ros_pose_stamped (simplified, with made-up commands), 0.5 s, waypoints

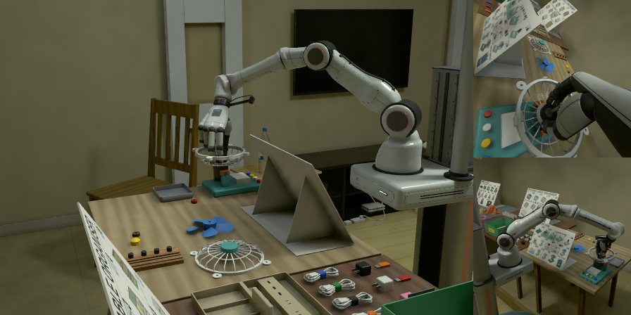R 588 -382 143, 0 1 -100, 60 80 1, 43, tips 21 33 177, 34 96 178, 9 98 178, -14 57 90, -30 57 81. Base. Camera 1097 1403 631, -29 -92 -26, -95 31 -1
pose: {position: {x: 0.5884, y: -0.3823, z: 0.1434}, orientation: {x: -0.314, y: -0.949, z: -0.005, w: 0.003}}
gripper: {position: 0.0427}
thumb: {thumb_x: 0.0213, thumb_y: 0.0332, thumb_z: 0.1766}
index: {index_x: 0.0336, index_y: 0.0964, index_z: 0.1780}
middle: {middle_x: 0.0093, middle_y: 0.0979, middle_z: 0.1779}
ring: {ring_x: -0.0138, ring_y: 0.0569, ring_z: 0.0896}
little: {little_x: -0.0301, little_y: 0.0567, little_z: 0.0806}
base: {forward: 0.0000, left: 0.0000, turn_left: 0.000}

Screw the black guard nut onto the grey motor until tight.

pose: {position: {x: 0.5878, y: -0.3813, z: 0.1432}, orientation: {x: -0.591, y: -0.807, z: -0.004, w: -0.002}}
gripper: {position: 0.0280}
thumb: {thumb_x: 0.0222, thumb_y: 0.0485, thumb_z: 0.1738}
index: {index_x: 0.0328, index_y: 0.0904, index_z: 0.1769}
middle: {middle_x: 0.0082, middle_y: 0.0891, middle_z: 0.1760}
ring: {ring_x: -0.0137, ring_y: 0.0580, ring_z: 0.0829}
little: {little_x: -0.0298, little_y: 0.0584, little_z: 0.0754}
base: {forward: 0.0000, left: 0.0002, turn_left: 0.000}
